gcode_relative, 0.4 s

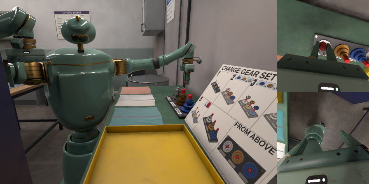R 331 -244 220, 0 0 -100, 0 -100 0, 110. L 409 582 123, 0 1 -100, 83 -55 -1, 23. Base. Camera 1017 -241 322, -79 56 -26, 58 81 -1

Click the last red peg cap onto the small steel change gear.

T2 G91 G1 X-14.8 Y-47.9 Z-7.6 A0.0 B0.0 C0.0 S13.6
